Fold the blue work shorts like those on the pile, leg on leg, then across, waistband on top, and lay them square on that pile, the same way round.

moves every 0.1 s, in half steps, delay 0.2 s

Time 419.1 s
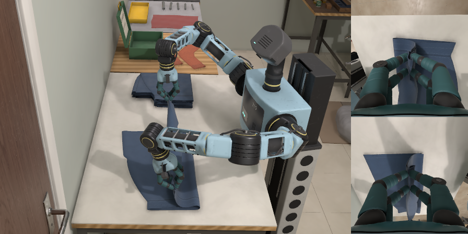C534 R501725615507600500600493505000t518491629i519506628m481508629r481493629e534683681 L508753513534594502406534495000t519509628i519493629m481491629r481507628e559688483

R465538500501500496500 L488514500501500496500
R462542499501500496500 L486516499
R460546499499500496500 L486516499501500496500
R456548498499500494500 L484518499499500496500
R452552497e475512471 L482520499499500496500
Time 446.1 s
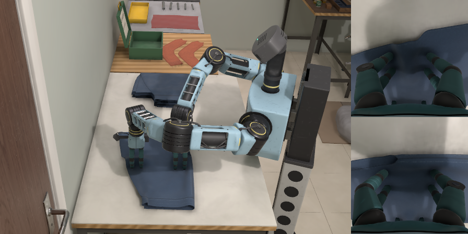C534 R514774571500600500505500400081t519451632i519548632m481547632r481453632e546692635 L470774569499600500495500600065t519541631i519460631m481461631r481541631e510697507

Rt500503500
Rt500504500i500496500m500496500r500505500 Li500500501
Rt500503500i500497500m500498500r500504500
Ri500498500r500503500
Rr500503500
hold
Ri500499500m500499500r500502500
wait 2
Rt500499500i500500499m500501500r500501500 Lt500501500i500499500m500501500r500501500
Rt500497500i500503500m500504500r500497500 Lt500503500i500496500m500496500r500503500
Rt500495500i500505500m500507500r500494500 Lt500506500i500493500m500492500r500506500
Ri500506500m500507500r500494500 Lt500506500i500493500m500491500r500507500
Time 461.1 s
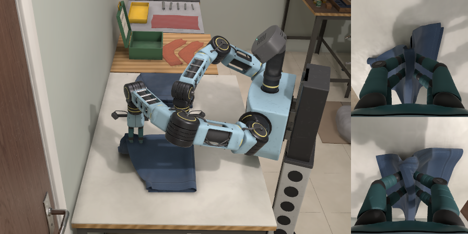C534 R514747570500600500505500400003t519489629i519508628m481510629r481491629e551681637 L470747568500600500495500600003t518511629i519492628m481490629r481509629e514687504

R504492501 L502490500
R504484499 L504482499
R507474497 L507472495
R509466497500498500500 L509466494500498500500
R511460498 L509460494
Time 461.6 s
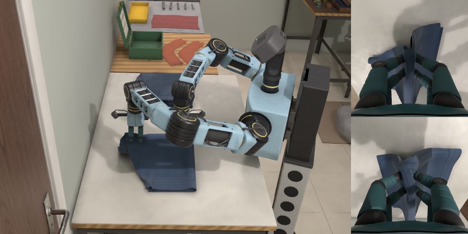C534 R514745570500600499505499400003t519489629i519508628m481510629r481491629e549684638 L470745567500600500495500600003t518511629i519492628m481490629r481509629e514687504

R511458498 L509458494
R511454496500498500500 L509454494500498500500e511480498
R511452496 L512450492
R513448494502496500500 L512448490500496500500
R513446494 L512446490
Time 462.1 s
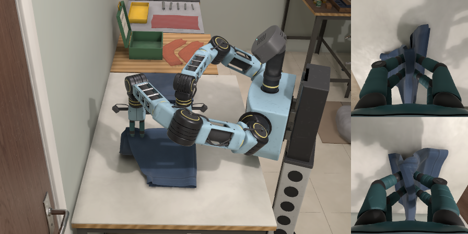C534 R516735569500600500506500400003t519489629i519508628m481510629r481491629e551681637 L472735566500600500494500600003t518511629i519492628m481490629r481509629e516683503

R513446494500496500500 L512444490500496500500
R513446494 L512444490
R513446496500496500500 L512444492
R513444494 L512444490498498500500
R513446494 L514446490498496500500
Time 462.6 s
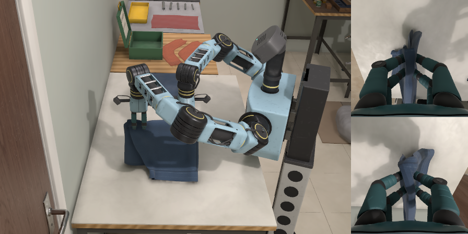C534 R518724567500600500509500400003t519489629i519508628m481510629r481491628e553676635 L474724563500600501491499600003t518511629i519492628m481490629r481509629e518680501

R513446494500498500500 L512446492
R511450496 L512448492
R511452496500496500500 L512450492500498500500
R511456496 L511454494
R511458496 L509458494500496500500
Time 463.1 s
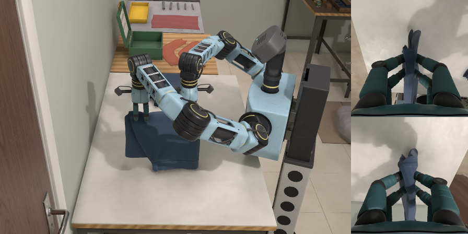C534 R520713566500600500511500401003t519489629i519508628m481510629r481491628e556673632 L476713561500600500489500599003t518511629i519492628m481490629r481509629e520677501

R511462498500498500500 L509462494
R511468498 L509466496
R508476499 L507476497
hold
hold
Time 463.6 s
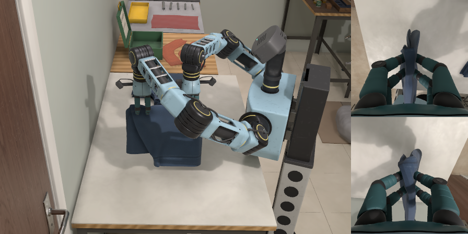C534 R521707565500600500512500401003t519489629i519508628m481510629r481491628e558671630 L478707560500600500488500599003t518511629i519492628m481490629r481509629e522675502

hold
hold
hold
hold
hold
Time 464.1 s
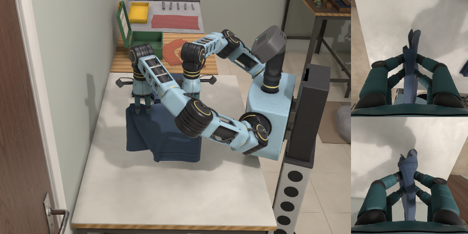C534 R521706565500600500512500401003t519489629i519508628m481510629r481491628e558671629 L478706560500600500488500599003t518511629i519492628m481490629r481509629e522675502

hold
hold
hold
hold
hold
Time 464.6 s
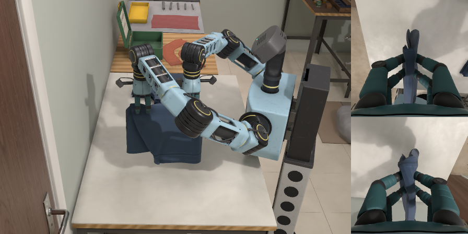C534 R521706565500600500512500401003t519489629i519508628m481510629r481491628e558671629 L478706560500600500488500599003t518511629i519492628m481490629r481509629e522675502

hold
hold
hold
hold
hold
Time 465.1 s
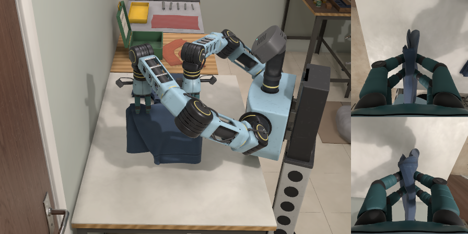C534 R521706565500600500512500401003t519489629i519508628m481510629r481491628e558671629 L478706560500600500488500599003t518511629i519492628m481490629r481509629e522675502

hold
hold
hold
hold
hold
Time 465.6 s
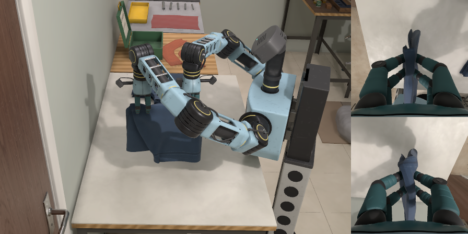C534 R521706565500600500512500401003t519489629i519508628m481510629r481491628e558671629 L478706560500600500488500599003t518511629i519492628m481490629r481509629e522675502

hold
hold
hold
hold
hold
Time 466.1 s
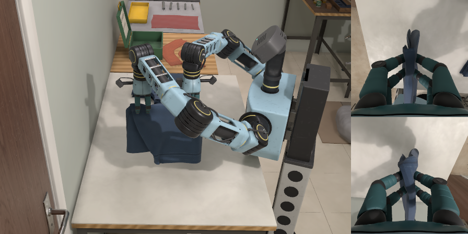C534 R521706565500600500512500401003t519489629i519508628m481510629r481491628e558671629 L478706560500600500488500599003t518511629i519492628m481490629r481509629e522675502

hold
B500499500
B503494499
B506486498
B510477496
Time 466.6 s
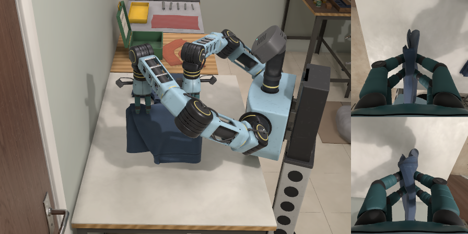C534 R521706565500600500512500401003t519489629i519508628m481510629r481491628e558671631 L478706560500600500488500599003t518511629i519492628m481490629r481509629e521675503

B514468495
B518460494
B521453492
B523447491
B525442491
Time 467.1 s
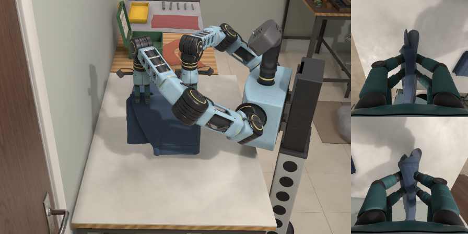C534 R519706588500600500510500400003t519489629i519508628m481510629r481491628e557671652 L476706583500600500490500599003t518511629i519492628m481490629r481509629e518675525

B526439491
B527437490
B528437489
B528437490
B526439490
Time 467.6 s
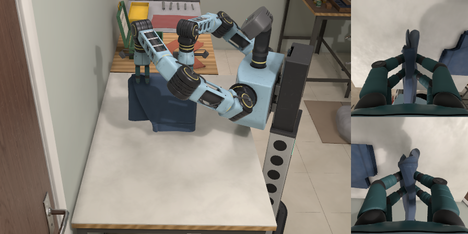C534 R517706627500600500506500400003t519489629i519508628m481510629r481491628e557671689 L473706624500600500494500600003t518511629i519492628m481490629r481509629e514675563

B525442491
B523447491
B520453493
B517460494
B515468495
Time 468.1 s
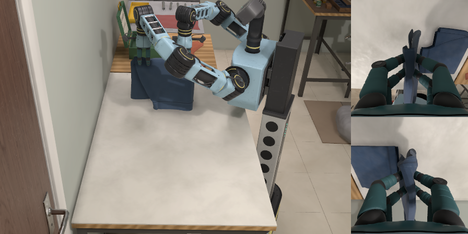C534 R516706665500600500503500400003t519489629i519508628m481510629r481491628e559671723 L473706664500600500497500600003t518511629i519492628m481490629r481509629e511675599

B511476496
B507485497
hold
hold
hold
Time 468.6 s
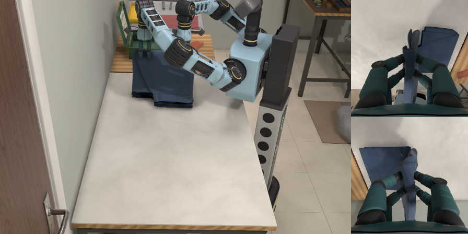C534 R516706676500600500502500400003t519489629i519508628m481511629r481491628e560671736 L473706676500600500498500600003t518511629i519492628m481490629r481509629e510675612

B500500500
hold
hold
L504498503
hold
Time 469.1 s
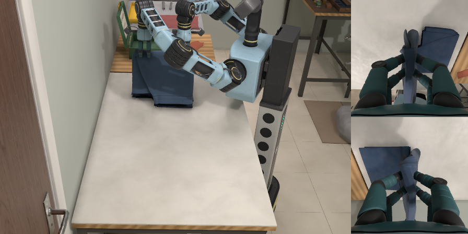C534 R516706676500600500502500400003t519489629i519508628m481511629r481492628e560671736 L473706675500600500498500600003t518511629i519492628m481490629r481509629e510675613

hold
hold
hold
hold
hold
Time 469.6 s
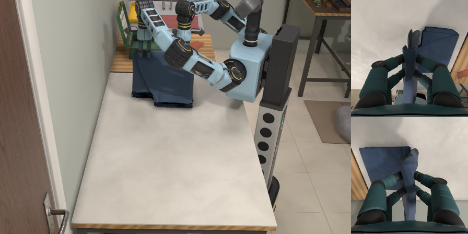C534 R516706676500600500502500400003t519489629i519508628m481511629r481492628e560671736 L473706675500600500498500600003t518511629i519492628m481490629r481509629e510675612

hold
Rm500461470
Rt500525485
hold
hold
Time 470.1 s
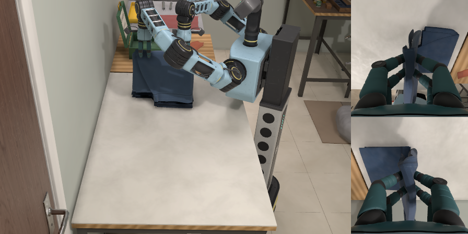C534 R516706675500600500502500400003t519489629i519508628m481511630r481492628e560671736 L473706675500600500498500600003t518511629i519492628m481490629r481509629e510675612

hold
hold
hold
hold
hold
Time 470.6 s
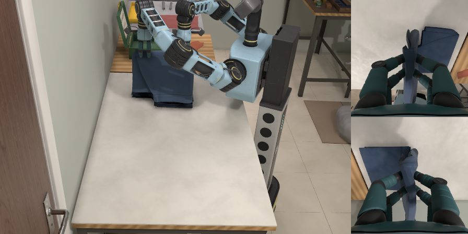C534 R516706675500600500502500400003t519489629i519508628m481511630r481492628e560671736 L473706675500600500498500600003t518511629i519492628m481490629r481509629e510675612

hold
hold
hold
hold
hold
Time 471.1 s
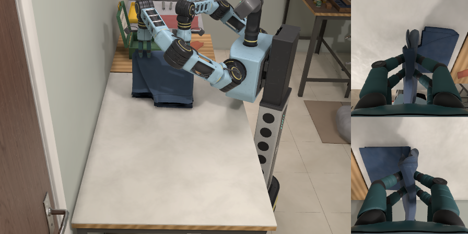C534 R516706675500600500502500400003t519489629i519508628m481511630r481492628e560671736 L473706675500600500498500600003t518511629i519492628m481490629r481509629e510675612

hold
hold
hold
hold
hold
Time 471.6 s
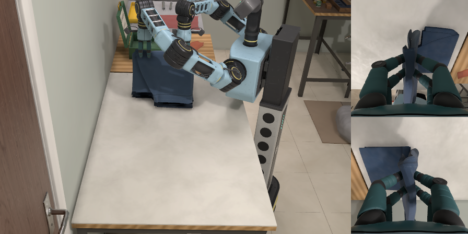C534 R516706675500600500502500400003t519489629i519508628m481511630r481492628e560671736 L473706675500600500498500600003t518511629i519492628m481490629r481509629e510675612

hold
hold
hold
hold
hold
